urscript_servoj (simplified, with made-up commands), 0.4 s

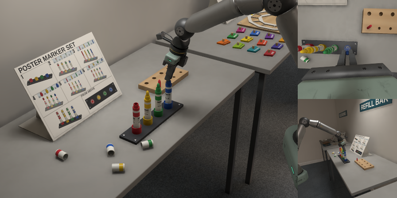R joints 13 26 -15 97 9 41 -7, 572 -240 935, 26 -13 -96, -41 -91 1, 10. Torso joints 430. Base. Camera 529 1259 1712, 7 -86 -51, -100 -7 -1
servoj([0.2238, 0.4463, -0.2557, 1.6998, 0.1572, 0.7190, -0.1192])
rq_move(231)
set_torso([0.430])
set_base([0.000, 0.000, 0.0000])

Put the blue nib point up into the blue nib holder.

rq_move(185)
set_base([0.000, 0.000, 0.0002])
